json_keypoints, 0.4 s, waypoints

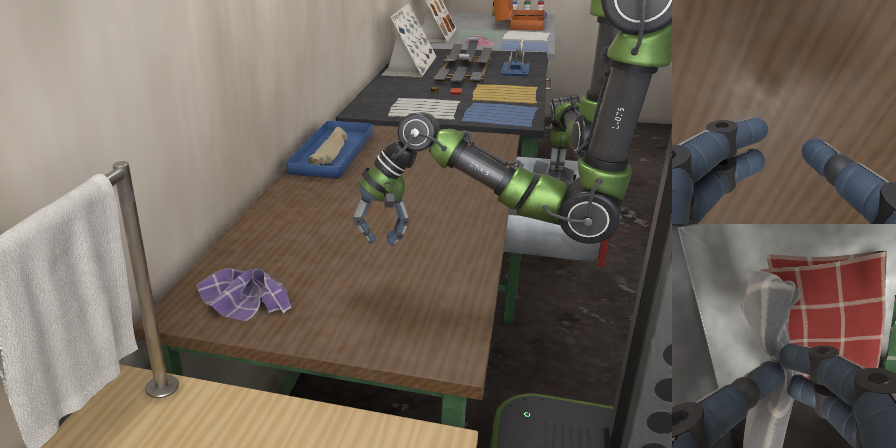R 141 -627 819, 0 -10 -99, 0 99 -10, 0, tips 0 -9 144, 12 6 146, -12 8 146. L 498 200 956, 0 0 -100, 94 33 0, 23, tips 0 21 146, 12 -19 147, -12 -19 147. Base. Camera 223 1368 1585, 27 -85 -45, -96 -29 -3
{"right": {"points": [140.5, -614.7, 938.8, 140.8, -637.2, 820.5, 140.8, -617.3, 818.4], "thumb": [0.0, -9.4, 144.1], "index": [11.5, 6.0, 145.8], "middle": [-11.5, 8.2, 146.1]}, "left": {"points": [498.1, 199.9, 1076.2, 518.5, 206.8, 956.2, 478.3, 192.6, 956.1], "thumb": [0.0, 20.6, 145.5], "index": [11.5, -19.0, 146.7], "middle": [-11.5, -19.4, 146.6]}, "base": [0.0, 0.0, 0.000]}

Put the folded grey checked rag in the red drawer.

{"right": {"points": [140.9, -543.3, 883.3, 140.6, -580.2, 768.7, 140.6, -560.7, 764.2], "thumb": [0.0, -3.0, 141.6], "index": [11.5, -0.5, 143.2], "middle": [-11.5, 1.8, 143.6]}, "left": {"points": [498.1, 199.9, 1076.2, 518.5, 206.8, 956.2, 478.3, 192.5, 956.2], "thumb": [0.0, 20.5, 145.5], "index": [11.5, -19.2, 146.8], "middle": [-11.5, -19.8, 147.1]}, "base": [0.0, -0.1, 0.000]}
